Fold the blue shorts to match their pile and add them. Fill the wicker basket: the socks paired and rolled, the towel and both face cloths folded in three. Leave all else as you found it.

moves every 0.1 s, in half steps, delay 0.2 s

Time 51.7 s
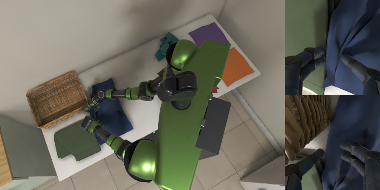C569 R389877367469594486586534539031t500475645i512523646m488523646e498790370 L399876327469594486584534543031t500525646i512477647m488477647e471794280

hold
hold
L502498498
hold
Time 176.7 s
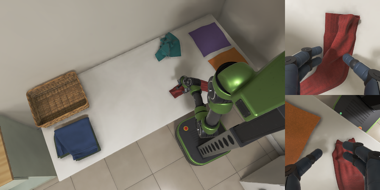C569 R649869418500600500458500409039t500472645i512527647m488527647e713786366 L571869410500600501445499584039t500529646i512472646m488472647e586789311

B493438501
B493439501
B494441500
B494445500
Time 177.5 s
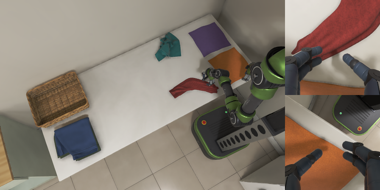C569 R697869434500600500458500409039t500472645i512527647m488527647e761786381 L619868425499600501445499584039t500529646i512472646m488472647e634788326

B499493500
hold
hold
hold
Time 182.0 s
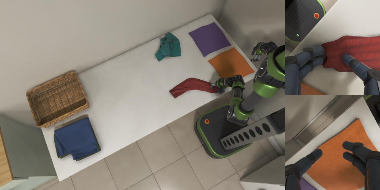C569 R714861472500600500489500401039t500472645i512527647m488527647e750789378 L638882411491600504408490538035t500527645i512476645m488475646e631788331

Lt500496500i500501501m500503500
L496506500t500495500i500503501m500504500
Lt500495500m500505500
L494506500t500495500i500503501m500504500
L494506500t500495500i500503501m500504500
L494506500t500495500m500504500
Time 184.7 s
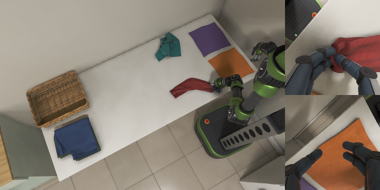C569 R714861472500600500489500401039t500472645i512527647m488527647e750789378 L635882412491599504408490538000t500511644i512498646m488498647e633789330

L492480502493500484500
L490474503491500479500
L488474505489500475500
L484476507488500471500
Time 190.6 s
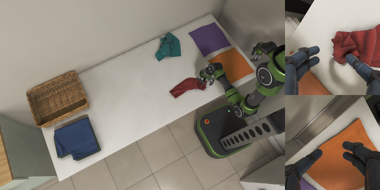C569 R714861472500600500489500401039t500472645i512527647m488527647e750789378 L616868420525596490411527536050t500534645i512467647m488467647e644790339

L514498493509500523500
L514500493509500523500
L517500491511500525500
L519502491511500525500
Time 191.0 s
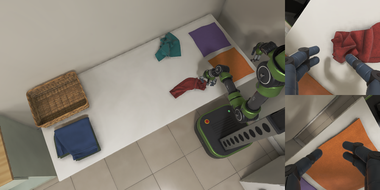C569 R714861472500600500489500401039t500472645i512527647m488527647e750789378 L618867419510599496408511537050t500534645i512467647m488467647e644789332

L521504489509500523500
L521506491509500523500
L519506491509500521500
L516506493507500516500
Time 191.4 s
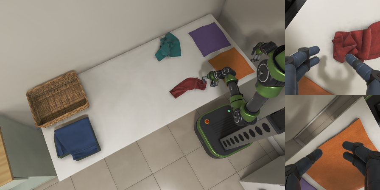C569 R714861472500600500489500401039t500472645i512527647m488527647e750789378 L620867418496600502407495538050t500534645i512467647m488467647e640788328

L512504493505500514500
L510504495505500510500
L506504496504500508500
L504502498
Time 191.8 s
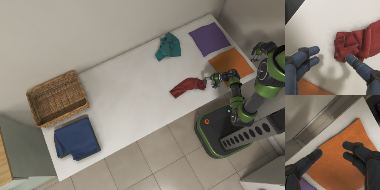C569 R714861472500600500489500401039t500472645i512527647m488527647e750789378 L623868417484599506409483537050t500534645i512467647m488467647e636788326

hold
hold
hold
L496500500
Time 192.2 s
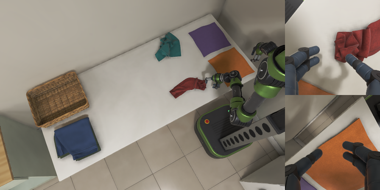C569 R714861472500600500489500401039t500472645i512527647m488527647e750789378 L624869417481598508409479537050t500534645i512467647m488467647e635788327

L490502503
L482504507
L477508511
L475510511
L473514511
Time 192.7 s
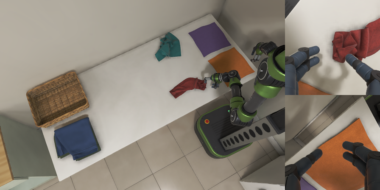C569 R714861472500600500489500401039t500472645i512527647m488527647e750789378 L622869418481598508409479537050t500534645i512467647m488467647e635788327

L475516509
L479516509
L486518507
L488518505
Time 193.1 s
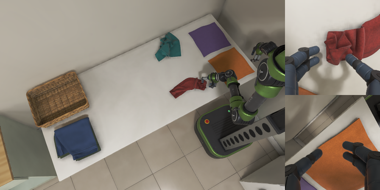C569 R714861472500600500489500401039t500472645i512527647m488527647e750789378 L617872419481598507409480537050t500534645i512467647m488467647e638789329

L492522502
L494524502
L496526500
L496526502
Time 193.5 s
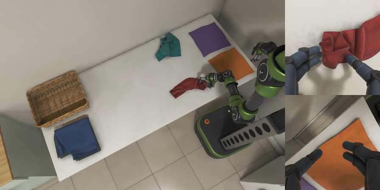C569 R714861472500600500489500401039t500472645i512527647m488527647e750789378 L615876421481598508409479537050t500534645i512467647m488467647e639789331

L498522500
L498518498
L500510498
hold
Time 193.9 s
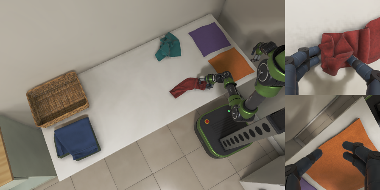C569 R714861472500600500489500401039t500472645i512527647m488527647e750789378 L614880421481598508409479537050t500534645i512467647m488467647e639790333

hold
hold
L498504500t500498500i500501500m500501500
L496504500t500495500i500505500m500505500
L494504502t500495500
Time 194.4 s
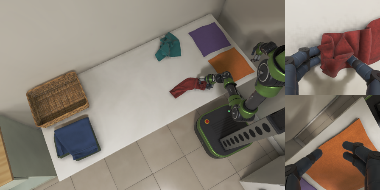C569 R714861472500600500489500401039t500472645i512527647m488527647e750789378 L615881421481598508409480537049t500534645i512468646m488468646e639790334

Lt500495500
L494502500t500495500i500504501m500504501
L494502500t500495500i500504501m500504501
Lt500495500i500504500m500504500
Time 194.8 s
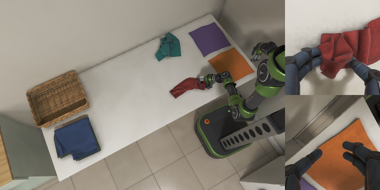C569 R714861472500600500489500401039t500472645i512527647m488527647e750789378 L614881421481598508409480537039t500529646i512473646m488473646e640790334

L496502502t500495500i500505500m500505500
L496502502t500495500i500505500m500505500
L494500502t500495500i500505500m500505500
Lt500495500i500505500m500505500
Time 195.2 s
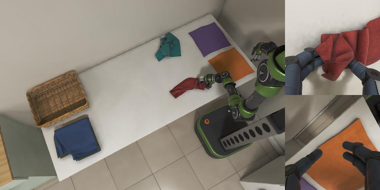C569 R714861472500600500489500401039t500472645i512527647m488527647e750789378 L613881421481598508409480537027t500523646i512478646m488478646e640790334

L496500500t500495500i500505500m500505500
L496500500t500495500i500505500m500505500
L496500502t500494500i500505500m500505500
Lt500494500i500505500m500505500
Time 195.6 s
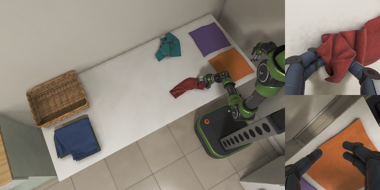C569 R714861472500600500489500401039t500472645i512527647m488527647e750789378 L612881422481598508409479537017t500517646i512483647m488484647e640790335

Lt500494500i500505500m500505500
L500500498t500493500i500506500m500505500
Lt500493499i500506500m500506500
Lt500497499i500506500m500506500
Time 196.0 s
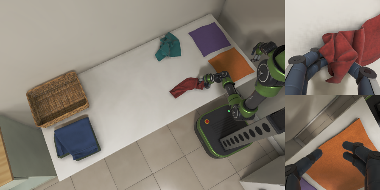C569 R714861472500600500489500401039t500472645i512527647m488527647e750789378 L612881422481598508409479537007t500512646i512488647m488489647e640790335

Li500507499m500507499
Li500508499m500508499
Li500508499m500508499
Lt500495498i500504498m500504498
Lt500486494i500509495m500510495
Lt500475488i500517491m500517491
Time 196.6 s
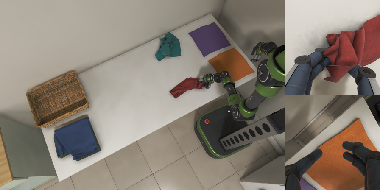C569 R714861472500600500489500401039t500472645i512527647m488527647e750789378 L612881422481598508409479537002t500513647i512494648m488494648e640790335

Lt500466480i500525486m500525486
Lt500465478i500526485m500527484
Li500526485
hold
L502500498500500498500
L504496498498500494500
L506490496497500490500
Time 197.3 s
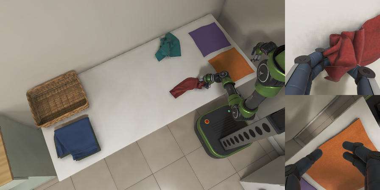C569 R714861472500600500489500401039t500472645i512527647m488527647e750789378 L612881422481598508409479537000t500511646i512495647m488495647e640790335

L508484496495500486500
L508480494491500479500
L508478496489500475500
L508476496488500471500
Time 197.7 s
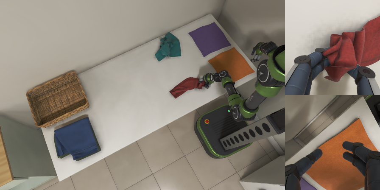C569 R714861472500600500489500401039t500472645i512527647m488527647e750789378 L613880422486599506409485537000t500510646i512495647m488495647e641790334

L506476498488500469500
L502478500488500469500
L500480500488500469500
L498482498488500469500
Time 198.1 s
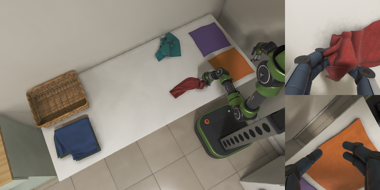C569 R714861472500600500489500401039t500472645i512527647m488527647e750789378 L614876421502600499407503538000t500510646i512495647m488494647e643790335

L498484500488500467500
L498486500488500467500
L498492502488500469500
L496496502488500469500
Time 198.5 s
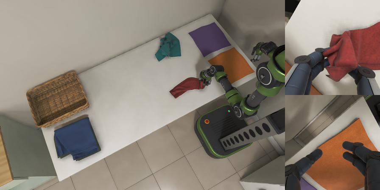C569 R714861472500600500489500401039t500472645i512527647m488527647e750789378 L615873421521597491410523537000t500510646i512495647m488494647e644791340

L492500502486500469500
L488502503486500469500
L486502505488500469500
L484504505490500471500
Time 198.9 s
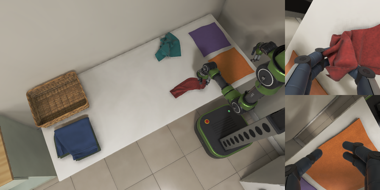C569 R714861472500600500489500401039t500472645i512527647m488527647e750789378 L614872421540590484416543534000t500510646i512494647m488494647e642791348

L484504505489500473500
L486502505491500477500
L488502503493500484500
L492502502495500490500
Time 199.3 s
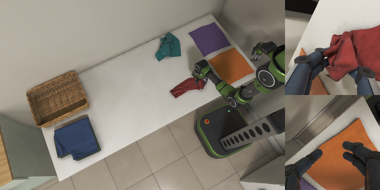C569 R714861472500600500489500401039t500472645i512527647m488527647e750789378 L612873422555580477426560530000t500509645i512494647m488494647e636791359

hold
hold
hold
hold
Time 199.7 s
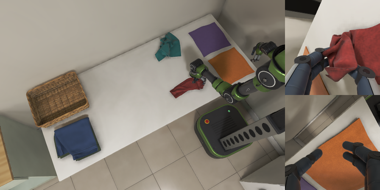C569 R714861472500600500489500401039t500472645i512527647m488527647e750789378 L610873423562574475431567528000t500509645i512494647m488494648e632790364

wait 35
L502500498t500472483i500523487m500523487
L502502498t500492494i500502496m500503495
Lt500520501i500476500m500477500
L502502498t500531501i500466499m500466499
Lt500535501i500466500m500466500
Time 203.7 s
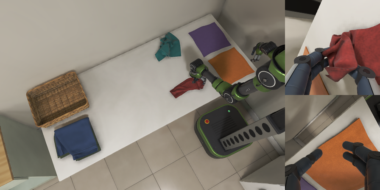C569 R714861472500600500489500401039t500472645i512527647m488527647e750789378 L610873423562574475431567528000t500509645i512493647m488493647e632790364

L500500498t500519499i500482499m500481499
Lt500506499m500494499
hold
L500500500
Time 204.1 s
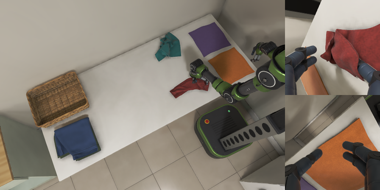C569 R714861472500600500489500401039t500472645i512527647m488527647e750789378 L610874423562574474431567528066t500542645i512460647m488460647e632790364

Li500501500
L498498500
L498498500502500502500
hold
L498500498504500506500
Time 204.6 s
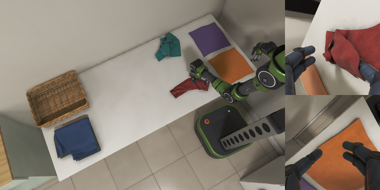C569 R714861472500600500489500401039t500472645i512527647m488527647e750789378 L610874423562574474431567528066t500542645i512459646m488459646e632790364

L498500500504500508500
L498498500503500510500
L498498500505500510500
L498500498505500512500
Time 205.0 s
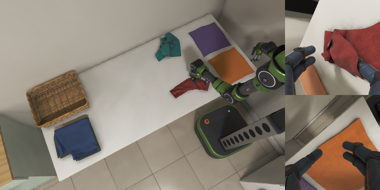C569 R714861472500600500489500401039t500472645i512527647m488527647e750789378 L609874423559577476429564529066t500542645i512459646m488459646e633791363

L498500500505500512500
L500500500505500514500
L500500498505500514500
L500500498507500514500
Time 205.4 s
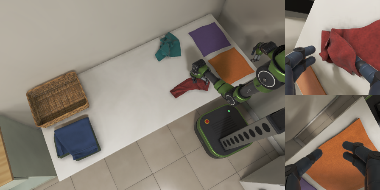C569 R714861472500600500489500401039t500472645i512527647m488527647e750789378 L609874423554581478425558530066t500542645i512459646m488459646e635791360

L500500498507500516500
L502502498507500518500
L500502500509500521500
L500504498511500523500
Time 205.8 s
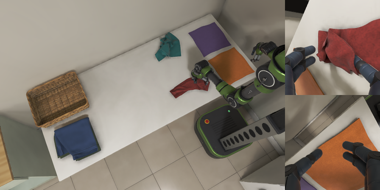C569 R714861472500600500489500401039t500472645i512527647m488527647e750789378 L608874423546587481420550533066t500542645i512459646m488459646e638791356

L500504500511500525500
L500504498511500527500
L500502500511500527500
L500502498511500525500
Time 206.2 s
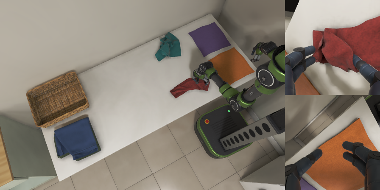C569 R714861472500600500489500401039t500472645i512527647m488527647e750789378 L608875424534593486414537535066t500542645i512459646m488459646e641791351

L500500498509500523500
L500496498509500521500
L500488498509500521500
L502482496509500519500
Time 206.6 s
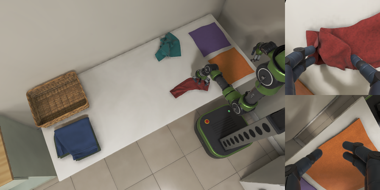C569 R714861472500600500489500401039t500472645i512527647m488527647e750789378 L608876424519598492409521537066t500542645i512459646m488459646e643791345

L502476498509500519500
L502472498507500518500
L502466500507500518500
L502466498507500516500
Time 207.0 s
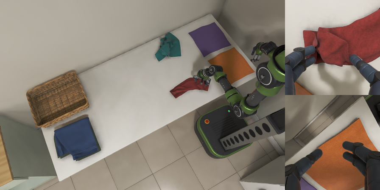C569 R714861472500600500489500401039t500472645i512527647m488527647e750789378 L607873424507600497408508538066t500542645i512459646m488459646e644791340

L500476498
hold
hold
hold
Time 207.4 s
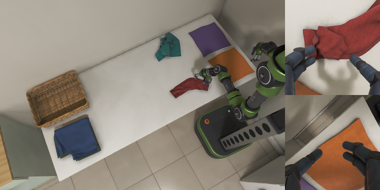C569 R714861472500600500489500401039t500472645i512527647m488527647e750789378 L607868424498600501407497538066t500542645i512459646m488459646e644790335

L490498497500496500500t500495500i500504500m500504500
L476496497500490500500t500488500i500512500m500512500
L458496496500482500500t500488500i500512500m500512500
L444494495500478498500t500488500i500512500m500512500
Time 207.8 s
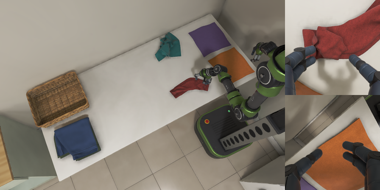C569 R714861472500600500489500401039t500472645i512527647m488527647e750789378 L606867424497600501407497537061t500540645i512461646m488461646e644790335

L430494492500472498500t500497500i500502500m500502500
L420494492500468498500t500487497i500510498m500510498
L417496487498464498500t500498500i500502500m500502500
L417496483498464500500t500488497i500509498m500510498
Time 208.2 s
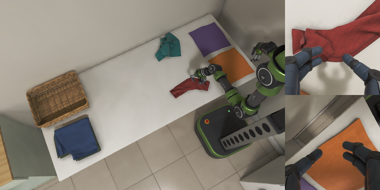C569 R714861472500600500489500401039t500472645i512527647m488527647e750789378 L596866423498600501403498523038t500528645i512472646m488472646e645790339

L419498479498464500500t500502502i500501501m500501501
L419498476500464500500t500494499i500505499m500505499
L421498474500462498500t500505502i500498501m500498501
L424498470500462498500i500498501m500498501
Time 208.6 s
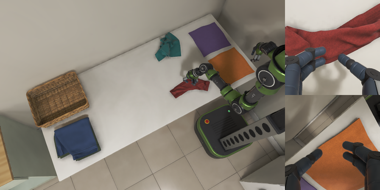C569 R714861472500600500489500401039t500472645i512527647m488527647e750789378 L581866420500600500400500501024t500520644i512479646m488479646e643791347

L426504468500462496500
L426510466502460494500
L428518464502458492500
L428522462502458492500
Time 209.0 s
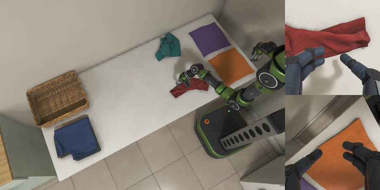C569 R714861472500600500489500401039t500472645i512527647m488527647e750789378 L567867415502600501403502477029t500524645i512477646m488478646e639791354

L436524462502462492500
L444522465502468492500
L458518472502474494500
L469514478500480496500
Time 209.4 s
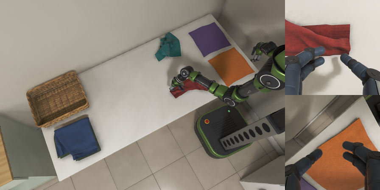C569 R714861472500600500489500401039t500472645i512527647m488527647e750789378 L555871409507600504412508454029t500524646i512477647m488477647e631791360

L485508487
hold
hold
hold
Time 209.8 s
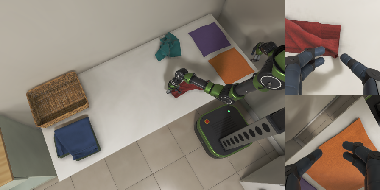C569 R714861472500600500489500401039t500472645i512527647m488527647e750789378 L549873406509599506417511445029t500524646i512477647m488477647e625790363

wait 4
L502498500
hold
hold
hold
L502504494502500498500
L505512490
L507520486504500496500
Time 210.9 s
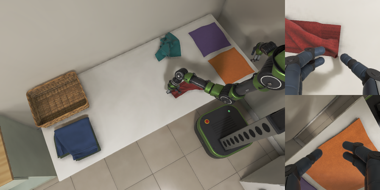C569 R714861472500600500489500401039t500472645i512527647m488527647e750789378 L550873406509599505417511445029t500524646i512477647m488477647e625790363

L507526486504500494500
L505528490504500494500
L504528496
L502526500
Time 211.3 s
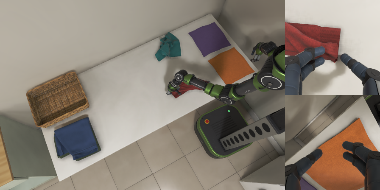C569 R714861472500600500489500401039t500472645i512527647m488527647e750789378 L550877404512599507418514445029t500524646i512477647m488477647e625790363

L502522500
L502514500
hold
hold
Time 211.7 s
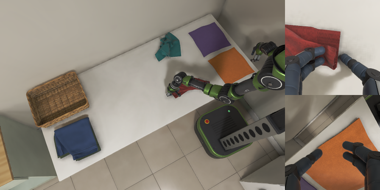C569 R714861472500600500489500401039t500472645i512527647m488527647e750789378 L551881404513599508418516445029t500523645i512477647m488477647e623789364

Lt500502501
hold
Lt500498501i500504500m500504500
Lt500497501i500505500m500505500
L506508500t500496501i500505500m500505500
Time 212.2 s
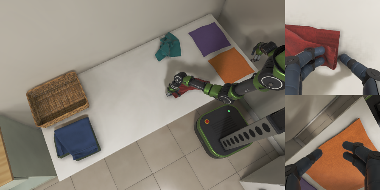C569 R714861472500600500489500401039t500472645i512527647m488527647e750789378 L550882404512599508418515445028t500523645i512477647m488477647e623789364

L510508503t500496500i500505500m500505500
Lt500496500i500505500m500505500
L510506503t500496500i500505500m500505500
L510506501t500497501i500505500m500505500
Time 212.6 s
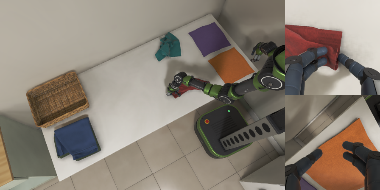C569 R714861472500600500489500401039t500472645i512527647m488527647e750789378 L551882404512599508418515445018t500518645i512483647m488483647e623789364

L510504501t500497501i500505500m500505500
L508506500t500496501i500505500m500505500
L508506500t500495500i500505500m500505500
L508506500t500495500i500505500m500505500
